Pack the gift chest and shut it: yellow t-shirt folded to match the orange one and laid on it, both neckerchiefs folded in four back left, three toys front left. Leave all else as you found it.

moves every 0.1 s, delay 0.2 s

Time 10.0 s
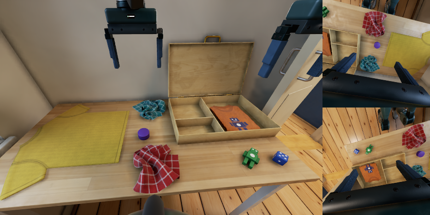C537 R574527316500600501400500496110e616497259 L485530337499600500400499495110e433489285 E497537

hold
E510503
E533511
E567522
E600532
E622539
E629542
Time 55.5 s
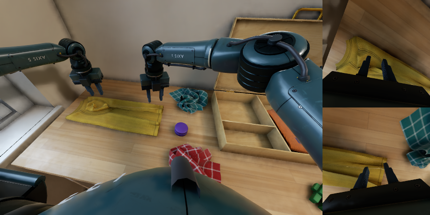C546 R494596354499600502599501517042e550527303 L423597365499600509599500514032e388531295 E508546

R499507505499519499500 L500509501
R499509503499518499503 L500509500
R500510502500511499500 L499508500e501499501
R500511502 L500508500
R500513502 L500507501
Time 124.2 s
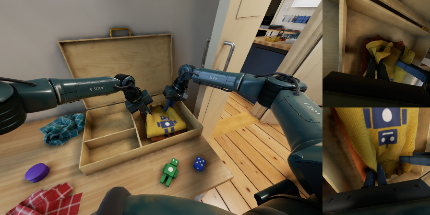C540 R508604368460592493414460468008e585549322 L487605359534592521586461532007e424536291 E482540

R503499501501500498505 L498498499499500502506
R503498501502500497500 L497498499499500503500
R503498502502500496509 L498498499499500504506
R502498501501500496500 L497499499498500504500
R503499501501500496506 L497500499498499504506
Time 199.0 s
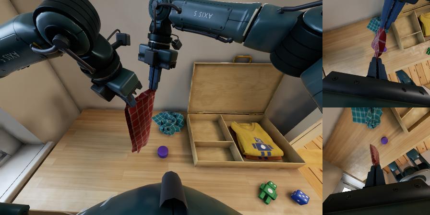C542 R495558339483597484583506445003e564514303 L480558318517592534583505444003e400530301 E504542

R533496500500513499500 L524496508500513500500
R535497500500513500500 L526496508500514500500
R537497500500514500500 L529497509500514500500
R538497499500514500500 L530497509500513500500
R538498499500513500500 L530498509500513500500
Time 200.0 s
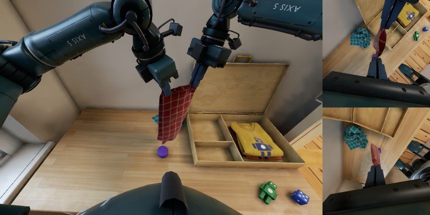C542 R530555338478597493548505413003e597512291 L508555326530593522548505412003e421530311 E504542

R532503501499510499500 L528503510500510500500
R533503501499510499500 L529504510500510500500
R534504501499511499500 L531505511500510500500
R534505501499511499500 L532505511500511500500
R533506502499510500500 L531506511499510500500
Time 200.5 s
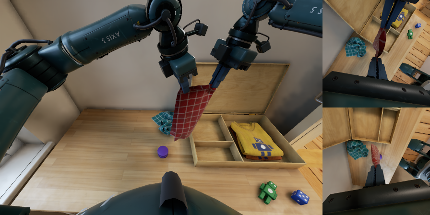C542 R547556338477597497530504405003e608514283 L523556331534593515530504405003e434531314 E504542

R533506502499510500500 L530507511499510499500
R531507501499510499500e512503487 L529507511499509499500
R529507501499509499500e510502489 L528507510499509500500
R526506501499508499500 L525507509499508500500
R524506501498507500500 L523506508500507500500
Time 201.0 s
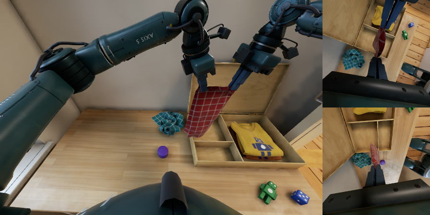C542 R565559339477597500511502401003e616517276 L539559336537593506511502401003e450532315 E504542

R521505501499506500500 L519505508500505500500
R517504501499505500500 L516504507500504500500
R511503501 L511503505500503500500
R507502501500502499500 L506502504
L502501502
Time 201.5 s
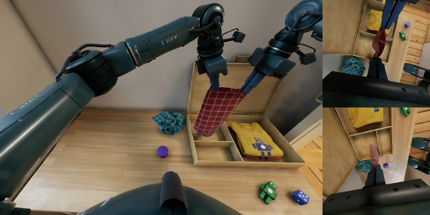C542 R576562339477597501499500400003e620519272 L551562340538593500499500400003e464533313 E504542

L500500501500500501500
hold
L500500500500500500500
hold
L499500500
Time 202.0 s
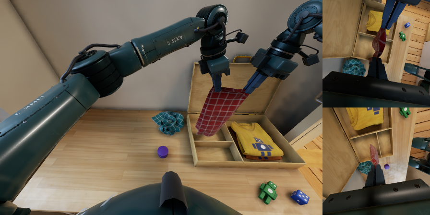C542 R578563339478597501498500400003e621520271 L553563341537593499497500400003e466532312 E504542

hold
hold
hold
hold
hold
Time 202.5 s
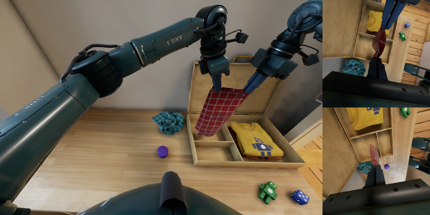C542 R578562339478597501498500400003e621520271 L553563341538593499497500400003e466533312 E504542

R501500500
hold
R501501500 L500501500
R502504500 L501504500
R503508499 L502508500
R505514498 L504514499
R506519498 L505519498
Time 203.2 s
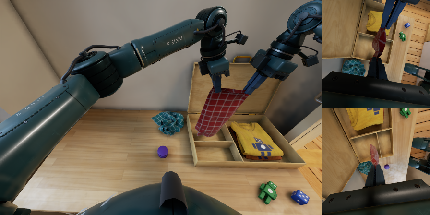C542 R579564339478597501498500400003e621520271 L553564341538593499498500400003e466533312 E504542

R506522498 L506523498
R506523498 L505524499
R505522499 L504522499
R504520500 L503519500
R502516502501500500500 L501516502501500500500
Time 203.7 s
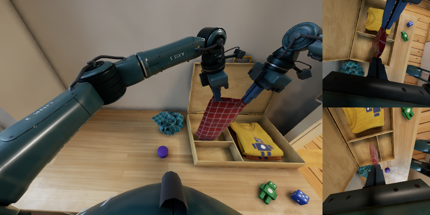C542 R581574339478597501498500400003e623524269 L556574340538593499497500400003e467538312 E504542

R501514505502500500500 L500514505503500500500
R501512510504500500500 L500512510504500500500
R501511513505500500500 L500511513505500500500
R502511514506500499500 L501511515506500500500
R502512515506500499500 L500512515506500500500
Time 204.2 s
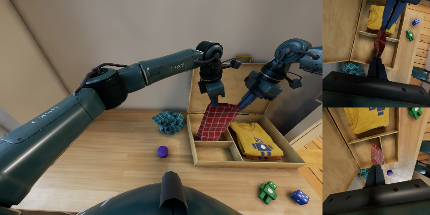C542 R582582342477597505498504400003e624528270 L557582343538593503498504400003e467542312 E504542

R501514515506500500500e498502504 L500514515506500500500
R501515516506500500500 L500515516507500500500
R501518516507500499500 L500518517507500500500
R501520518507500499500 L500520519507500500500
R501521519508500499500 L500521520508500500500
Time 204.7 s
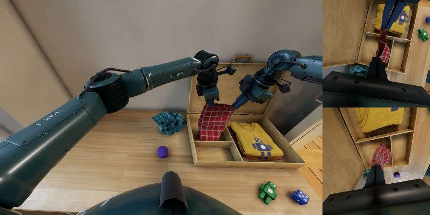C542 R583589350478596515498515401003e623530272 L557589351538591513497515401003e468545312 E504542

R501522520508500500500 L499522520508500500500
R501522520508501500500 L499522520508500500500
R501522520508501499500 L499522521508500500500
R500522519508500499500 L499522520508500500500
R500521518508500499500 L499520519508500500500
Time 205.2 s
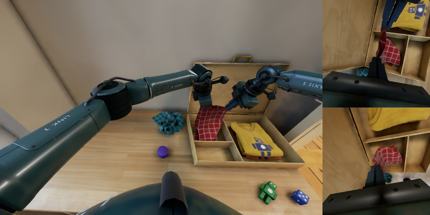C542 R583601360479594528498529404003e621535275 L557601361539589525497528404003e470550311 E504542

R501519517507500499500 L499519518507500500500
R501517516506500500500 L499517516506500499500
R500515514505500500500 L499515514506499500500
R500512511504500499500 L499512512505499500500
R501508507503501499500 L500508508503500500500
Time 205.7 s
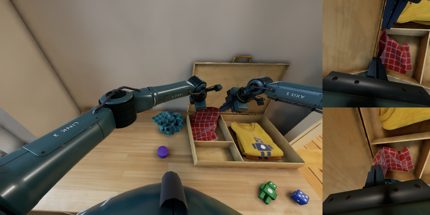C542 R583611369479590539498540408003e619540279 L557611370540585535497540408003e473555309 E504542

R501505504502501500500 L499505505502500500500
hold
R501501501501500500500
L499500501
hold
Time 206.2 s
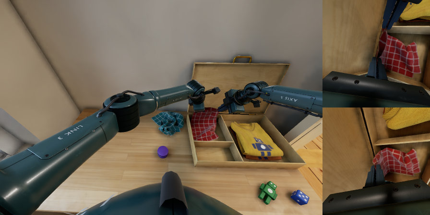C542 R583614372480588543498544410003e617543281 L557614373540583539498544410003e475558307 E504542

hold
hold
R501497498499500500500 L499497498499500500500
R501493495497500500500 L499493496498500500500
R501487492495501500500 L499487493496500501500
R501482489494501500500 L499483491494501501500
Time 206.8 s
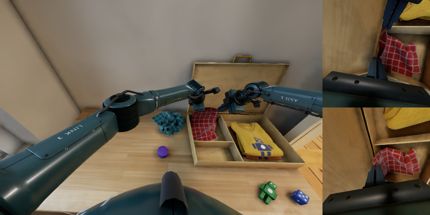C542 R583614371480588543498543410003e617543280 L557614372540583538498543410003e475557307 E504542

R501478486493502500500 L499479488492501501500
R501475484491502500500e503485495 L499476485491501501500
R501473482490502500500e503483494 L499473483491501501500
R501473480490502501500e503484494 L499472483490502501500
R500473479490502501500 L499473482490502501500
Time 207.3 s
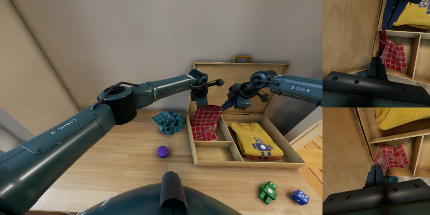C542 R583603365480593532496532405003e619537278 L557604366540588527495531405003e474552309 E504542

R500475479490502501500 L499475482491502501500
R501477481492503500500 L499477483492502501500
R500480481493503500500 L499480483493503501500
R500483481494503501500 L499483484494503501500
R500485480494504501500 L499485485495504501500
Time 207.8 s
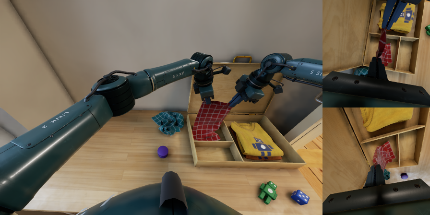C542 R583591355480596518491517402003e621530275 L557591357540591512492516402003e473546310 E504542

R500486479495505500500 L499486484495505501500
R499486477495506500500 L499487483495506502500
R499487476495507501500 L499487483496507502500
R499487476495508501500 L499487483496508501500
R499488477496508501500 L499488484496508501500
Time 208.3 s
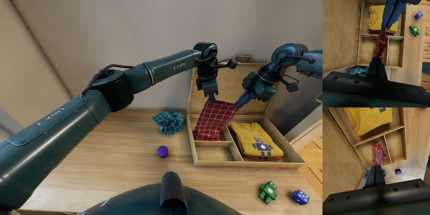C542 R582583344480597512483508402003e624527270 L557583349538592500483507402003e472542311 E504542

R498489479497507500500 L499490486496507501500
R499491481497506500500 L500491487497507501500
R499492484497505501500 L499493489498506501500
R499495488498504501500 L499495492499504501500
R500496492498503500500 L499496495499502501500
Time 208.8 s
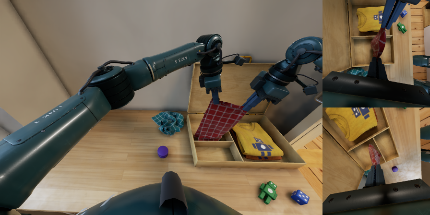C542 R581578333479597509470502405003e627526263 L557578341537592490470501405003e472540311 E504542

R500498495
hold
hold
hold
hold
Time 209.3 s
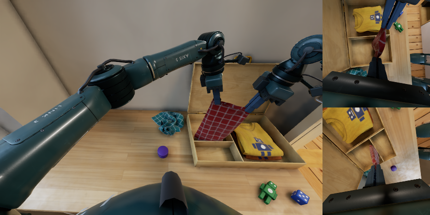C542 R581577330479597508467500406003e628526260 L557577339536593488467500406003e473539310 E504542

hold
hold
hold
hold
hold
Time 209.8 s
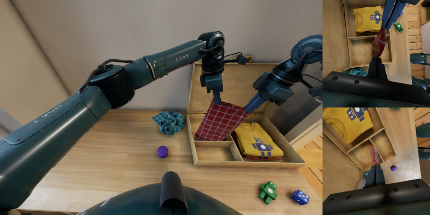C542 R581577330479597508467500406003e628526260 L557577339536593488467500406003e473539310 E504542

hold
hold
hold
hold
hold
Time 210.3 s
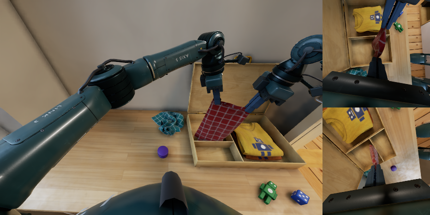C542 R581577330479597508467500406003e628526260 L557577339536593488467500406003e473539310 E504542

hold
R501503500499500500500 L500504501499501501500
R501506500498500501500 L500507501498501501500
R501509500496500501500 L500510501497500501500
R500510501496500501500 L499511502496499502500
R501510505496498501500 L499509505497497502500
R502507510497495501500e494497511 L499507507498495501500
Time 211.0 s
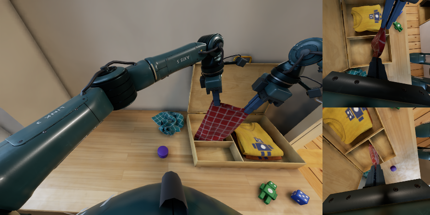C542 R581579331478597505467497406003e628527261 L557579340535593485466497406003e474540310 E504542

R502505515498492501500 L499506510498492501500
R502504520498490500500 L499505512498490501500
R503505522498490500500 L500505514499490501500
R503506522499490500500 L500505515500490501500
R502508521501492499500 L500508515501492500500
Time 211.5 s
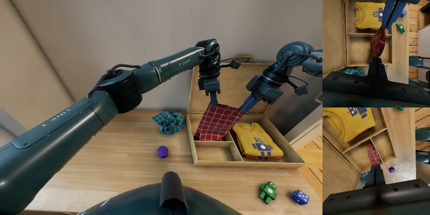C542 R582583337476597498477492403003e624527269 L557583343535592484477492403003e478541308 E504542

R502511521503494499500 L500510516503494500500
R502514523504494499500 L500514518504495500500
R501517524506494499500 L500516519506495499500
R501518524507495499500 L499518520507495499500
R501518523508496499500 L499518520508495499500
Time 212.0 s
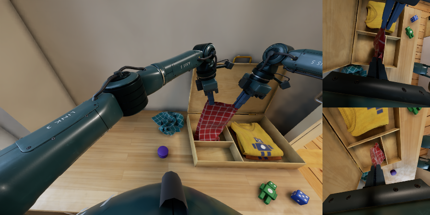C542 R583588348477597497490494401003e618529279 L557588352536593491490494401003e482542306 E504542

R501517520508496499500 L499517518508496500500
R501515517507497499500 L499515515507497500500
R500511513505498500500 L499512511505498500500
R500507509504499500500 L499508508504498500500
R501503504
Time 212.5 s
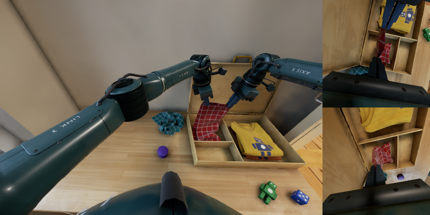C542 R583597360478597507498507400003e614534284 L557597361538592506497507400003e482546306 E504542

R501501501
hold
hold
hold
R501500502502500500500 L500501503502500500500
R501501505505500500500 L500502506505500500500
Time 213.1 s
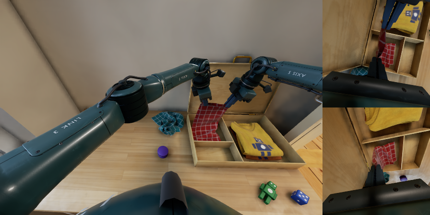C542 R583599362478597511499511401003e614535284 L557599363538592509499511401003e482547306 E504542

R500503509509500499500 L500503509508500500500
R500504512511500499500 L499504512511500500500
R501505513513500499500 L500505514513500500500
R501506513513500500500 L500506514513500500500
R501507511512500500500 L500507511512500500500
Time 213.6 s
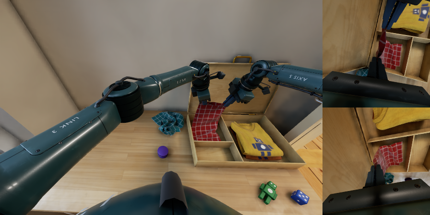C542 R583600366479595523499524403003e615536283 L558600367538590521499524403003e479548307 E504542

R500507509510500500500 L499508509510500500500
R500510506507500499500 L499510506507500500500
R500513503504501499500e500502500 L499513504504500500500
R500516502503501500500e500504500 L499516503503501500500
R499518501503501500500e500505500 L498519503503501500500
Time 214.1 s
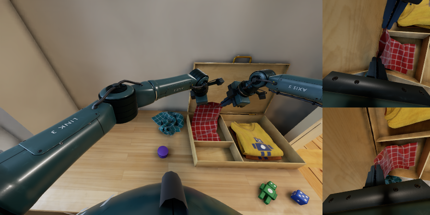C542 R583605371479589540500540409003e618538280 L558605372539584537499540409003e475551309 E504542

R499520500502501500500 L498520502
R499519500 L499519501501500500500
R500517498 L499517498500500500500
R500516494498500500500 L499515495498500500500
R500514490495500500500 L499514491495500500500
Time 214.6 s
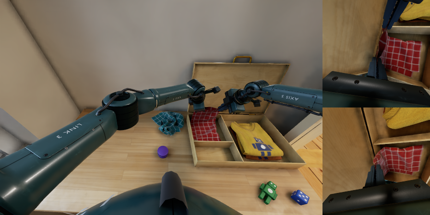C542 R583614371480588543498543410003e617541281 L557615373540583539498543410003e475556308 E504542

R500513487493500500500 L499514487493500501500
R500513484491500500500 L499513484492500501500
R500513482491500500500 L499513483491500501500
R500513483491500500500 L499513483491500500500
R500513483491500500500 L499513483491500500500
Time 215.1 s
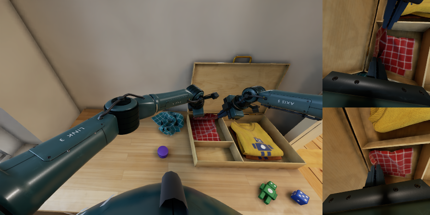C542 R582622365479592533498533406003e617544281 L557622366539587530498533406003e475560307 E504542

R500514483492500501500 L498515483492500501500
R500516482492500501500 L498516483492500501500
R500517482492501500500 L499517482492500501500
R500517482491500500500 L498517482492500501500
R500516482492500500500 L498516483492500501500
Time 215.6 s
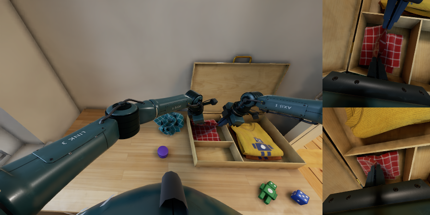C542 R582629356478596518498518402003e617546281 L556629357539591516497518402003e475563306 E504542

R500514484493500500500 L498514485493500501500
R500511488495500500500 L499511488495500501500
R500507492496500500500 L499507492496500500500
R500503496 L499504497
R500501499
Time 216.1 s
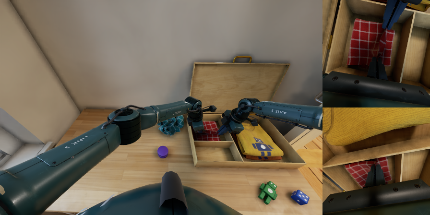C542 R581637348478597507497506400003e616549281 L556637349538592505497506400003e476567304 E504542

hold
hold
R499503501 L498503500
R497505500 L496505499
R496507499 L495507498
R497507498500500500506 L496506498500500500506
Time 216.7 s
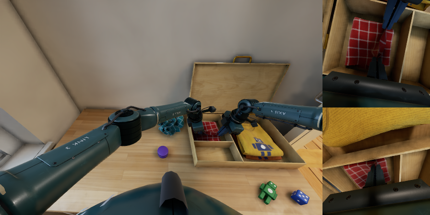C542 R581638347478597506497505400003e616550282 L556638349538592503497505400003e476568304 E504542

R499504498 L498504498
R499501498500500500510 L500502497500500500508
R499500498 L500500496
R499500497500500500507 L500500496500500500507
R499500497 L500500497
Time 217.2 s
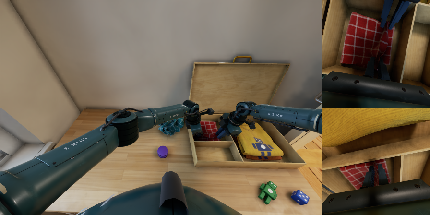C542 R580640347478597506497505400015e615551282 L554640348538592504497505400015e474570304 E504542

R500499497 L500500497
R500498497 L499498497
R500496497 L500496497
R499493497 L499493498
R500491498500500500503 L499491498500500500503
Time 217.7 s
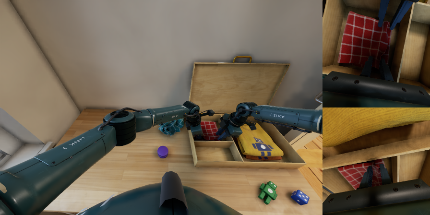C542 R580640345478597506497505400022e616550281 L554640346538592504497505400022e472570305 E504542

R500487500 L498486500
R500482501 L496482501
R500476502e503486498 L494477502
R501473502 L493473502
R501472502 L492472502
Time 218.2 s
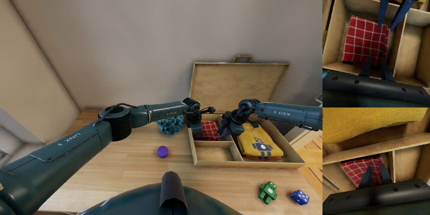C542 R579634344478597506497505400025e618547279 L553634345538592504497505400025e468567308 E504542

R501474503 L492474503
R500479503 L494480502
R500486502 L496486502
R500494501 L498493501
R500498500
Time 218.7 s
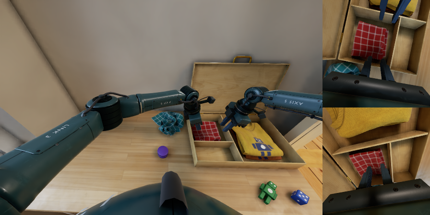C542 R580620346478597506497505400025e620541278 L549621347538592504497506400025e461561311 E504542

hold
hold
L498500501499494501500
L494500502499487501503
L488500504499485501500
L483500507499485501500
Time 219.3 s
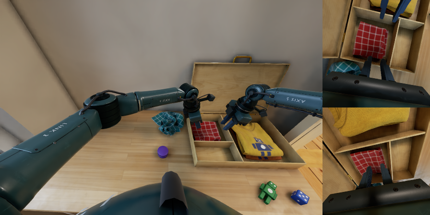C542 R580619346478597506497505400025e620540278 L548619347537593505500505400025e460560312 E504542

L479500509498485501500
L476500511498485501500
L472500512499485501500
L470500513499485501500
L469500514499485501500e479502501
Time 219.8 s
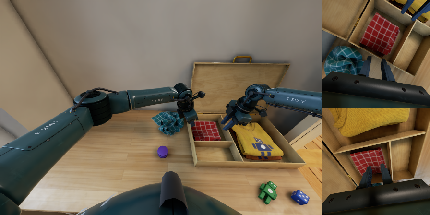C542 R580619346478597506497505400025e620540278 L539619351533594512528502404028e453559313 E504542

L469500514499485501500
L470501514498485501500
L471500515498485501503
L473500514499484501500
L476500514499485501500
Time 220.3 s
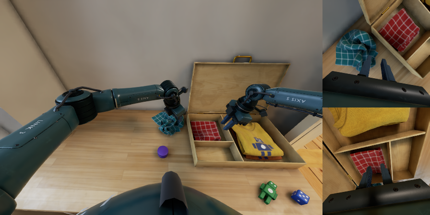C542 R580619346478597506497505400025e620540278 L523619358527594519553501415028e441558314 E504542

L478502514500485501500
L480504515501486500500
L479508516501486499500
L478511518501486499500
L479514519501486499500
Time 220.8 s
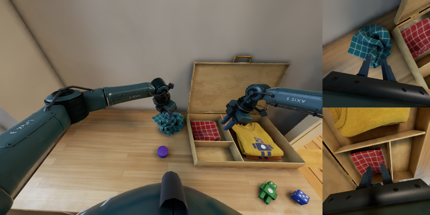C542 R580619346478597506497505400025e620540278 L510619366520595525575501433031e435558314 E504542

L479516519501486500500
L480517519501486500500
L481517519502486499500
L482517518502486499500
L484517516501486499500
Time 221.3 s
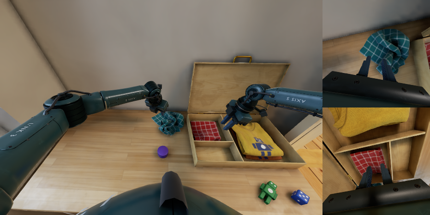C542 R580619346478597506497505400025e620540278 L499627376514594530589501455031e434561313 E504542

L487514514501486499500
L490512511502486500500
L492509508502486500500
L495506505501487499500
L498502503501491499500
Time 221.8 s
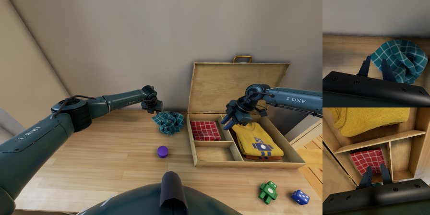C542 R580619346478597506497505400025e620540278 L491635384507593536598500479031e437565312 E504542

hold
hold
L500503500
L500506501
L501510501
